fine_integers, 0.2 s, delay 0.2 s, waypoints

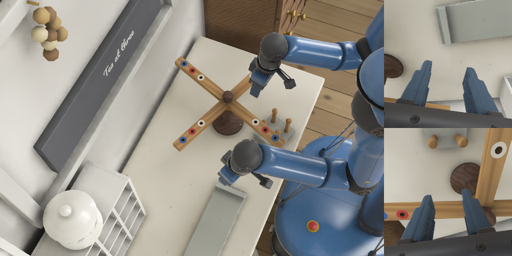R 402 -5 868, 13 2 -99, 15 99 4, 40. L 371 293 859, 23 -8 -97, 34 94 0, 46. Base. Camera 157 808 2239, 24 -39 -89, -90 -42 -6
40171,-542,86765,2337,30036,461,4035,37060,29296,85873,5072,28499,-607,4628,0,0,0

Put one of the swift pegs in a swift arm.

36053,1064,84414,-6003,29492,676,4035,37047,29294,85898,5071,28499,-605,4628,-30,47,0
